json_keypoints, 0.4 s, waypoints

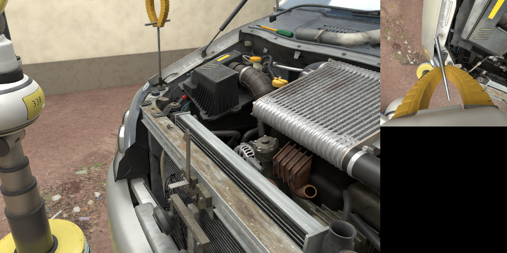R 617 193 1289, 0 0 -100, 87 -50 0, 1. Camera 755 -1155 1480, -1 90 -43, 100 1 0
{"arm": {"points": [617.2, 193.1, 1408.7, 608.3, 198.5, 1288.7, 626.4, 188.0, 1288.7]}}

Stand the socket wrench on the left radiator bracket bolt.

{"arm": {"points": [616.4, 193.3, 1416.6, 608.2, 198.8, 1296.6, 625.1, 188.1, 1296.6]}}
